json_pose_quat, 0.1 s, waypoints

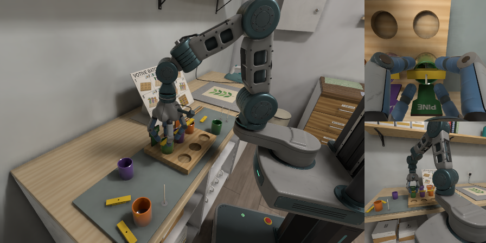R 523 39 106, 0 0 -100, 90 43 -1, 54, tips 0 -36 158, 36 0 158, 0 36 157, -37 0 157. Camera 357 580 520, 17 -84 -52, -97 -23 5
{"arm": {"position": [0.523, 0.039, 0.106], "rotation": [0.001, -0.534, -0.846, 0.003], "gripper": 0.054, "thumb": [0.000, -0.036, 0.158], "index": [0.036, 0.000, 0.158], "middle": [0.000, 0.036, 0.157], "ring": [-0.037, 0.000, 0.157]}}

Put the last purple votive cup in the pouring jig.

{"arm": {"position": [0.524, 0.040, 0.124], "rotation": [0.004, -0.534, -0.845, 0.000], "gripper": 0.080, "thumb": [0.000, -0.050, 0.157], "index": [0.050, 0.000, 0.157], "middle": [0.000, 0.049, 0.157], "ring": [-0.050, 0.000, 0.158]}}
